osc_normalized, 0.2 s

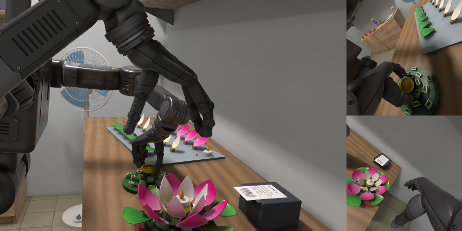R 329 -462 302, 0 0 -100, 100 0 0, 96, tips 15 -12 123, 21 106 124, 4 106 125, -13 107 122, -28 104 102. L 391 -21 63, 0 0 -100, 58 -81 0, 55, tips 15 -12 124, 24 -81 125, 6 -82 125, -10 -41 63, -22 -40 56. Base. Camera 209 -941 425, 26 94 -21, 97 -25 6

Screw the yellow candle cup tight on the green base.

[0.000, 0.000, 0.000, 0.000, 0.000, 0.000, -1.00, 0.000, 0.000, 0.000, 0.000, 0.000, 0.000, 0.000, 0.000, 0.000, 0.000, 0.000, 0.000, 0.000, 0.000, 0.000, 0.002, 0.004, -0.003, 0.002, -0.001, 0.445, -0.15, 0.000, 0.000, 0.000, 0.000, 0.000, 0.000, 0.000, 0.000, 0.000, 0.000, 0.000, 0.000, 0.000, 0.000, 0.000, 0.000, 0.000, 0.000]
